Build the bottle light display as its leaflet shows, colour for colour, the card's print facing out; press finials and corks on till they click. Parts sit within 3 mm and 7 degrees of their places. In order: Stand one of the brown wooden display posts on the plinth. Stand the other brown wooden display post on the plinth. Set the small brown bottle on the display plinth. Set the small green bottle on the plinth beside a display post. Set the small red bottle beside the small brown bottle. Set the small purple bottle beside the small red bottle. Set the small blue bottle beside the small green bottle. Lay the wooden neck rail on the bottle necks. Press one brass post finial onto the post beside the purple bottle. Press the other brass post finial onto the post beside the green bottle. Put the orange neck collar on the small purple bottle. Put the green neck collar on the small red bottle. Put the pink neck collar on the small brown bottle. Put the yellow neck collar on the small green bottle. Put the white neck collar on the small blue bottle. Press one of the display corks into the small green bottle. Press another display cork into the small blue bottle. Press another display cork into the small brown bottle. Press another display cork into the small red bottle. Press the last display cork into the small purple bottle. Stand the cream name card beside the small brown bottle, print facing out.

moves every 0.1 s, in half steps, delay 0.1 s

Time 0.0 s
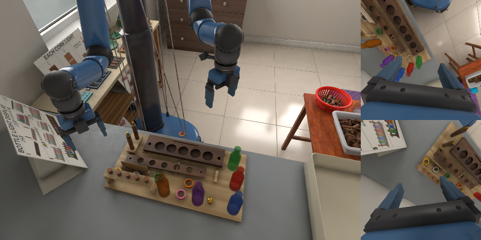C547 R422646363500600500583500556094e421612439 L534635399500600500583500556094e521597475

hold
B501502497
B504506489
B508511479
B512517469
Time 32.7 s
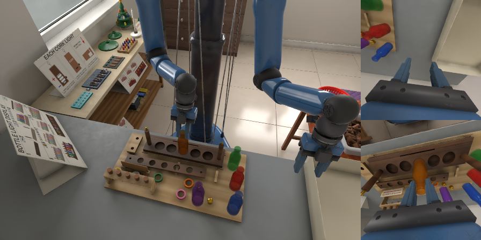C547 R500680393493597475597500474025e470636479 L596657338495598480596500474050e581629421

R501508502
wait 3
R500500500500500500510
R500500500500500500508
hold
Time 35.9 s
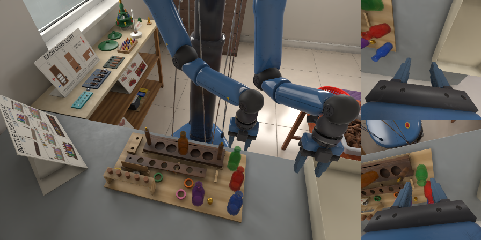C547 R553675375500600500596500474048e504616438 L596657338495598480596500474050e581629421

hold
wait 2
R502518499
R503536496
R501536497
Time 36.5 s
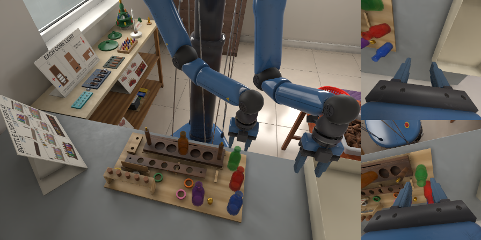C547 R553678375500600500596500474048e504616438 L596657338495598480596500474050e581629421

R499528498500500500460
R500522500500500500460
R500512500500500500460
R500504500499500498460
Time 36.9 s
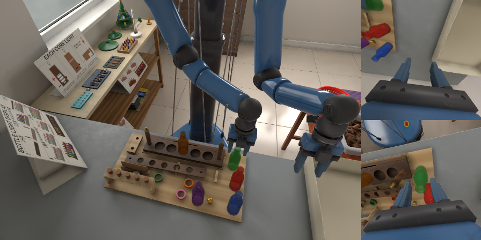C547 R553684375500600500596500474038e504615437 L596657338495598480596500474050e581629421

R500502500499500498469
hold
R501500502
hold
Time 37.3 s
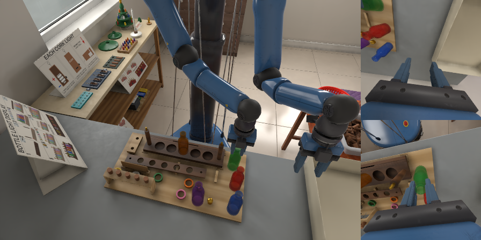C547 R553684375500600500596500474025e504615438 L596657338495598480596500474050e581629421

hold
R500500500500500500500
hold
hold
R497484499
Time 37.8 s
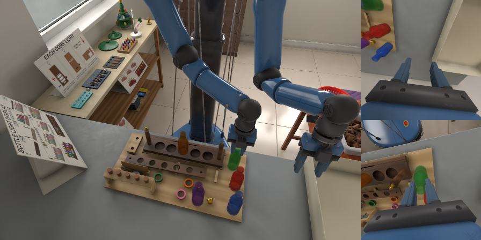C547 R553684375500600500596500474025e504615437 L596657338495598480596500474050e581629421

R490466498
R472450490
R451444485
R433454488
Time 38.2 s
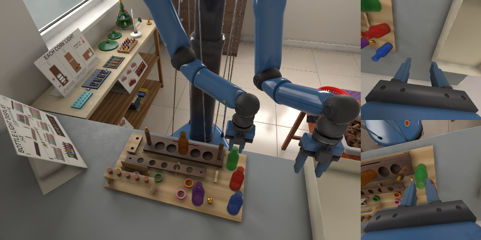C547 R547674373501600499596499474027e501618438 L596657338495598480596500474050e581629421

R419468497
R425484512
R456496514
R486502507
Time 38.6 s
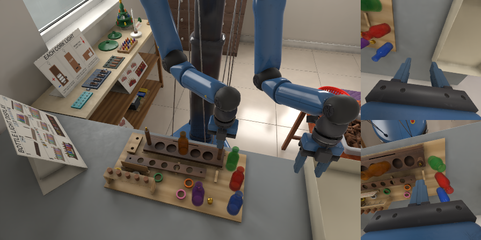C547 R533670374501600500596499474000e493623442 L596657338495598480596500474050e581629421

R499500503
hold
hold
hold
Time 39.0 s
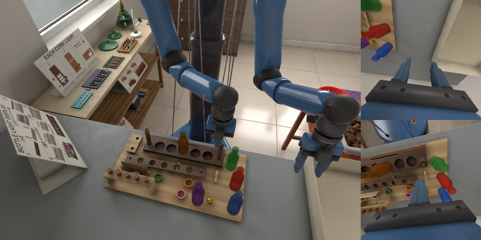C547 R533670374500600500596500474000e492623443 L596657338495598480596500474050e581629421

R517502502500500500540
R538506503500500500540
R560510503500500500540
R573512502500500500540
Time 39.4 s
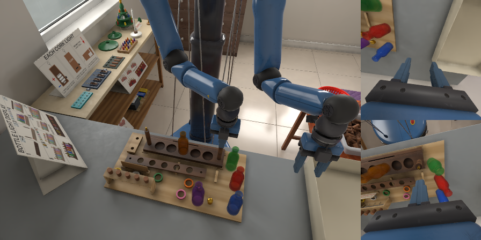C547 R540671375500600500596500474008e496621441 L596657338495598480596500474050e581629421

R564512502500500500540
R542512503
R521510501
R509508500
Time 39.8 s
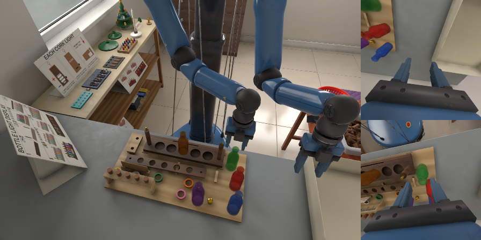C547 R551674375500600500596500474048e502617439 L596658338495598480596500474050e581629421

R503504501
hold
hold
hold
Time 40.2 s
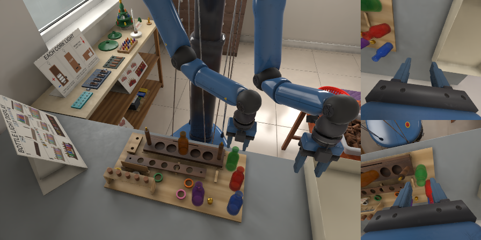C547 R551675375500600500596500474048e503617439 L596657338495598480596500474050e581629421

hold
hold
R498518501
R497536499
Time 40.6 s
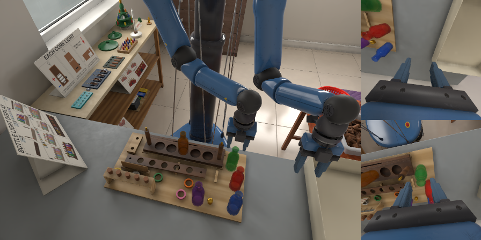C547 R551676375500600500596500474048e503617439 L596657338495598480596500474050e581629421

R499538498
R502530499500500500460
R500520500499500498460
R500510500499500498460
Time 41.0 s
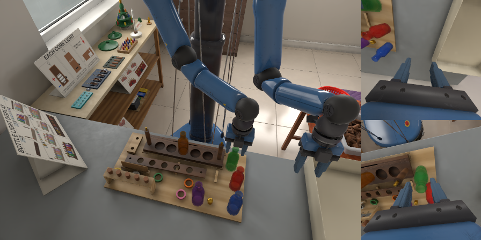C547 R551683375500600500596500474048e503616438 L596657338495598480596500474050e581629421

R500504500
R501500502500500500467
hold
R500500500
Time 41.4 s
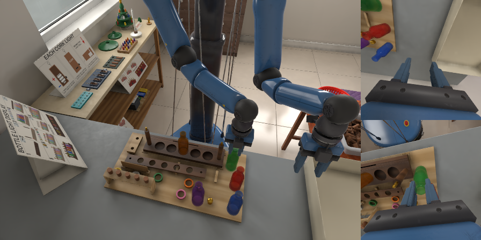C547 R551684375500600500596500474025e503616438 L596657338495598480596500474050e581629421

hold
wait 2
R497484499
R492468497
R477454491
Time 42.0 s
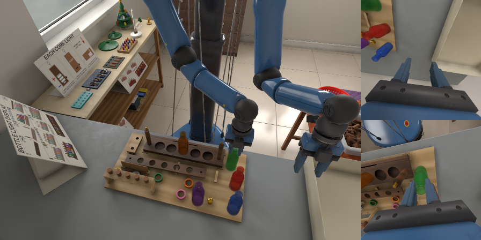C547 R550682374501600500596499474025e502617439 L596657338495598480596500474050e581630421

R458446488
R437452492
R425464499
R430484514
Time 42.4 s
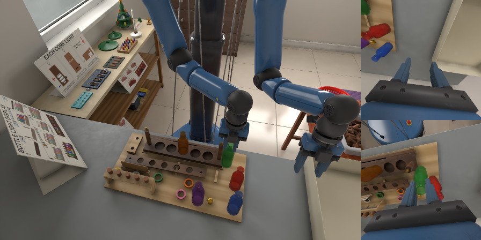C547 R540671373501600500596499474025e495621440 L596657338495598480596500474050e581629421

R444498527
R458514545
R472524555
R485524549
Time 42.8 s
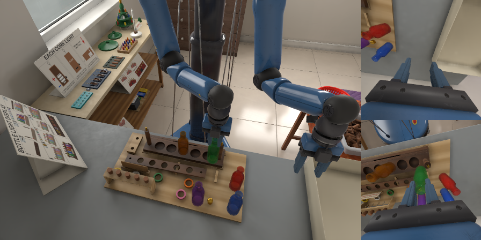C547 R528672380501600500596499474025e488628450 L596657338495598480596500474050e581629421

R493518533
R497514520
R498510510
hold
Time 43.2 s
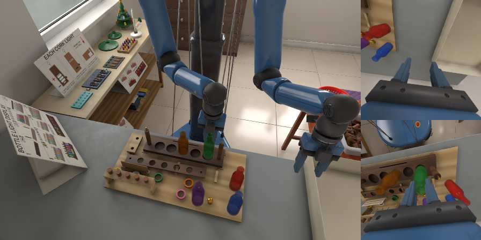C547 R527676386501600500596499474025e486630454 L596657338495598480596500474050e581629421

hold
hold
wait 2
R500504500
R500508500
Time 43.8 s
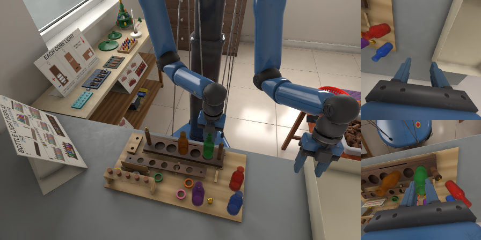C547 R527677386501600500596499474025e486630454 L596657338495598480596500474050e581629421

R500512500
R500516500
R500518500
R500516500
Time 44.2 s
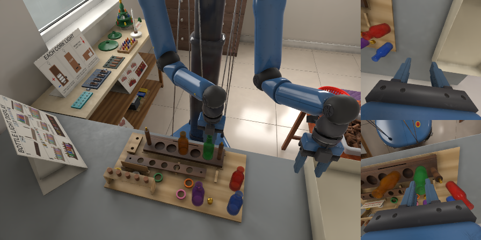C547 R527680386500600500596500474025e486630455 L596657338495598480596500474050e581629421

R500508500
hold
hold
R498500501500500500510
R498500501500500500509
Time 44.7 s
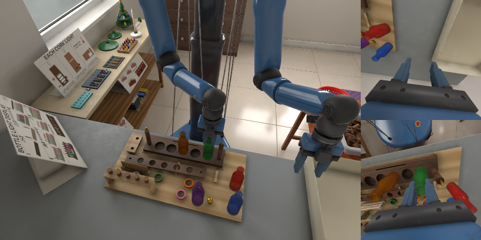C547 R527682386501600500596499474025e486630455 L596657338495598480596500474050e581629421

hold
hold
hold
hold
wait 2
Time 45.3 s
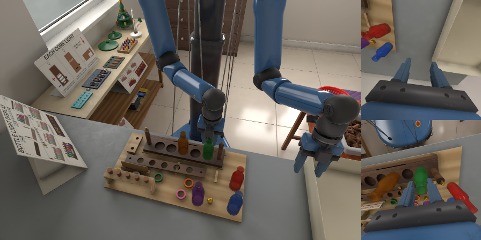C547 R527682386501600500596499474034e485630455 L596657338495598480596500474050e581629421

R501484502
R502466499498500501500
R507450492496500502500
R513444486495500503514
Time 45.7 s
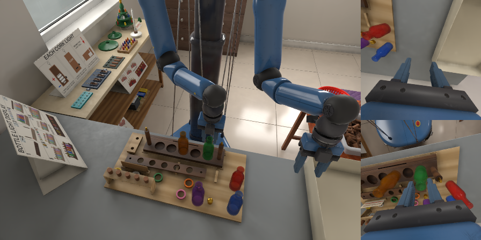C547 R527675386500600499596500474034e486630454 L596657338495598480596500474050e581629421

R523448475490500503500
R532458463488500504500
R547472446487500505500
R558486434482500505500
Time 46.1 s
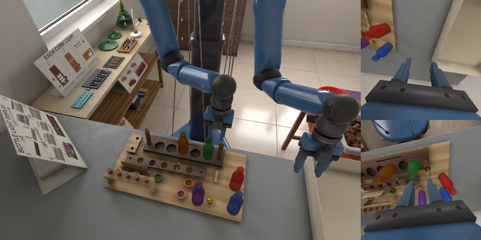C547 R534666377497599490596500474047e493626448 L596657338495598480596500474050e581629421

R560502428482500505500
R556516430484500504500
R549526434488500502500
R543530444489498501500
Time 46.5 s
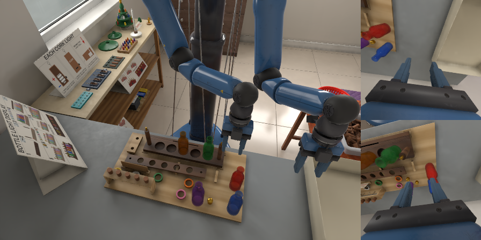C547 R547669362494598479596501473048e502617438 L596657338495598480597500474050e581630421

R531524459
R518516475496500500500
R510510484
R504508491497500499500
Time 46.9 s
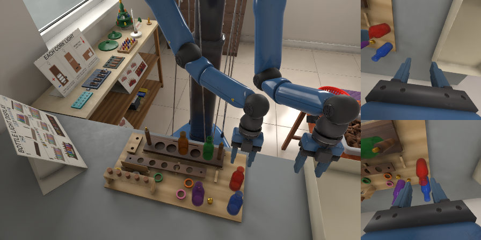C547 R552673355493597476597500474048e507610433 L596657338495598480596500474050e581630421

hold
hold
R500500500
hold
hold
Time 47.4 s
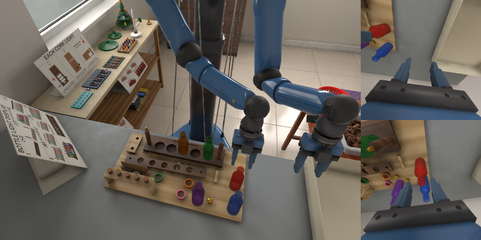C547 R552674355493597475597500474048e507610433 L596657338495598480596500474050e581629421

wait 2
R499518494
R498536488
R498540488
R499532489500500500460
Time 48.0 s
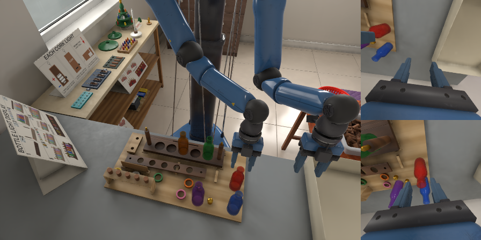C547 R552679353493597475597500474048e509607430 L596657338495598480596500474050e581629421

R499522494500500500460
R501512497498500501460
R500506500
R500500500499500498461
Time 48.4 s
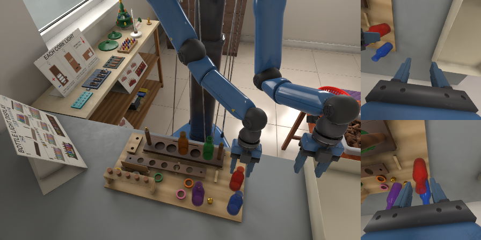C547 R551684352493596475596501474032e510604428 L596657338495598480596500474050e581629421

hold
hold
hold
hold
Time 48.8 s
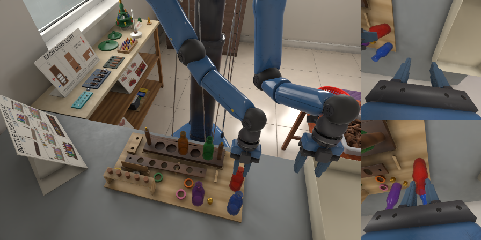C547 R551684352493596475596500474025e510605428 L596657338495598480596500474050e581629421

hold
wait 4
R498484501
R493468504
R472456512
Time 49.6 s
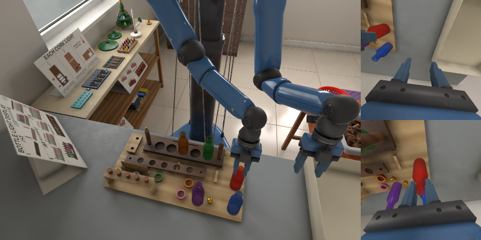C547 R551680352494597475596500474025e508607430 L596658338495598480596500474050e581629421

R450452521
R428454531
R413460536501500502500
R408470539
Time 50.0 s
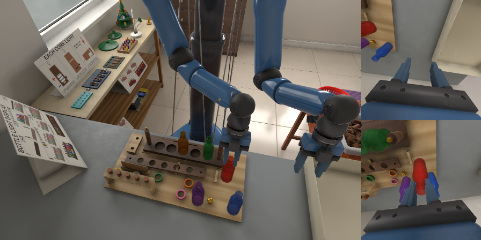C547 R536670358494597475597499474025e497620440 L596657338495598480596500474050e581629421

R406478540
R403488539
R403494539
R404496541
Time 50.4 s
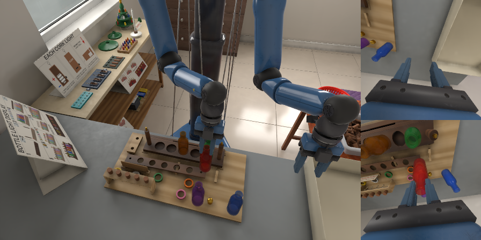C547 R516667367494597475597500474025e485629451 L596657338495598480596500474050e581629421

R406496545
R406498549
R411504553
R422510559
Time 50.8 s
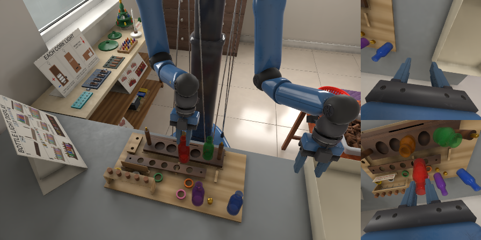C547 R496667377494597475597500474025e475634464 L596657338495598480596500474050e581629421

R436518563
R457526565
R479532563
R494528548
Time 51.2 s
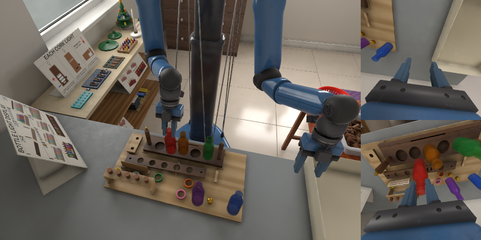C547 R486672391493597475597500474025e469637481 L596657338495598480596500474050e581629421

R501520533
R503514519
R502510508
R502504504
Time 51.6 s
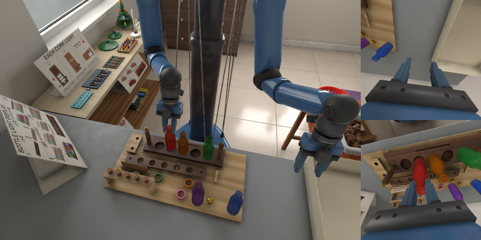C547 R486676396493597475597500474025e468637486 L596657338495598480596500474050e581629421

hold
hold
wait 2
R498506501
R498512501
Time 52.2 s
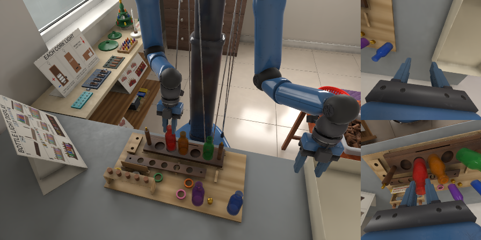C547 R486677396493597475597500474025e468637486 L596657338495598480596500474050e581629421

R498514501
R500516500
R501518502
R501516502
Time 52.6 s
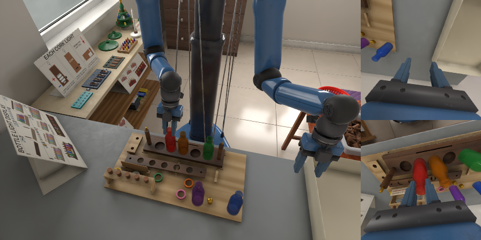C547 R486681397493597475597500474025e467637487 L596657338495598480596500474050e581629421

R500508500
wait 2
R500500500500500500510
R500500500500500500508
hold
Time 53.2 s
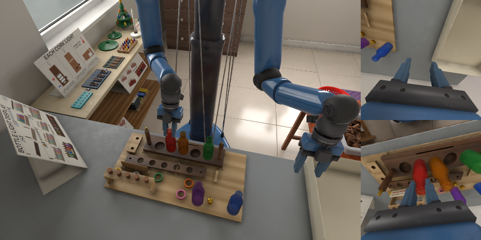C547 R486682396493597475597500474025e467636487 L596657338495598480596500474050e581629421

hold
hold
hold
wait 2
R500484504
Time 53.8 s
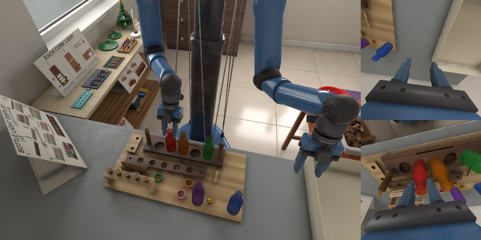C547 R486682396493597475597500474033e467637487 L596657338495598480596500474050e581629421

R502466508
R507454505
R511450499500500500515
R519448484
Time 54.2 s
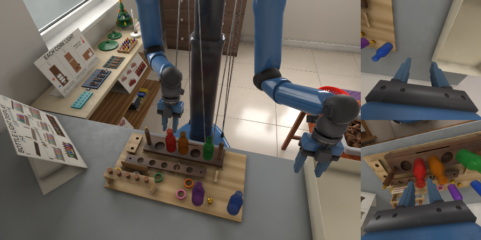C547 R487673397493596475597500474033e468637486 L596657338495598480596500474050e581629421

R525452466
R531466443
R536482427
R540498416
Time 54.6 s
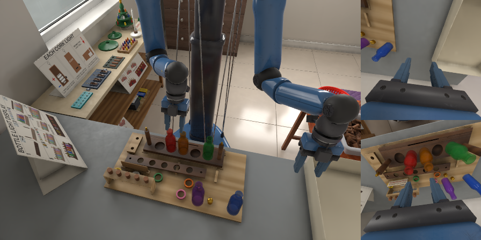C547 R494665386493597475597500474048e473636471 L596657338495598480596500474050e581630421

R541508409
R541514406
R542516408
R542518408
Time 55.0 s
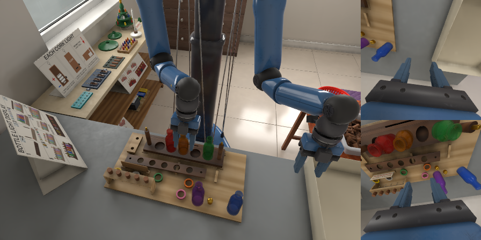C547 R503668365493597475596501474048e480630453 L596657338495598480596500474050e581630421

R540518409
R536518414
R533516424
R525512444
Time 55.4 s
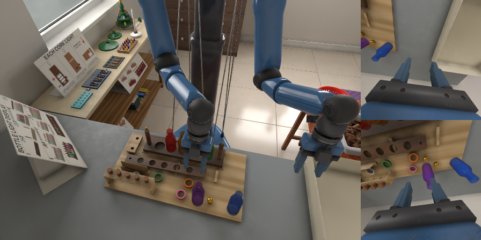C547 R511672346493597476596501474048e487620435 L596657338495598480596500474050e581630421

R516508465
R508506480
R503504489
R502502495
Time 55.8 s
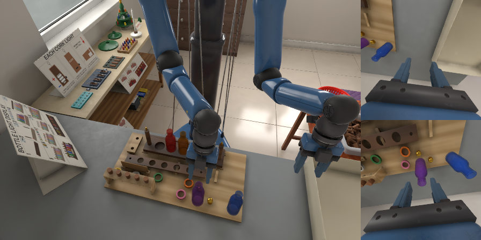C547 R514674341493597475597500474048e489616430 L596657338495598480596500474050e581630421

hold
hold
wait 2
R497518495
R495536487
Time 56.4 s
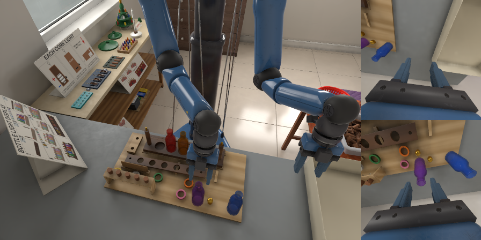C547 R514674340493597475597500474048e489616429 L596657338495598480596500474050e581629421

R495540487
R497534490500500500460
R499524494500500500460
R499514498499500498460
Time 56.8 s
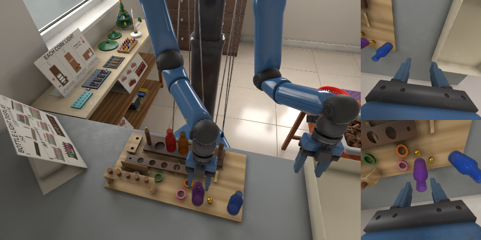C547 R513683338493597475597500474048e490613426 L596657338495598480596500474050e581629421

hold
R500500500500500500462
hold
hold
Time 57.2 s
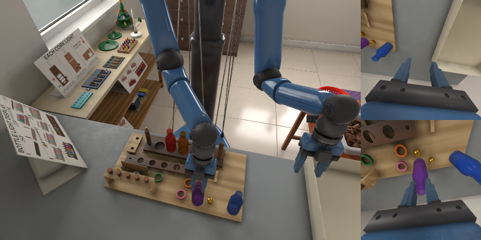C547 R513684337493597475597500474026e490612426 L596657338495598480596500474050e581629421

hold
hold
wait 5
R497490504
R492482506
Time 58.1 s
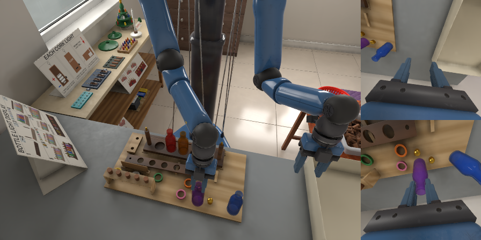C547 R513684337493597475597500474025e489613426 L596657338495598480596500474050e581629421

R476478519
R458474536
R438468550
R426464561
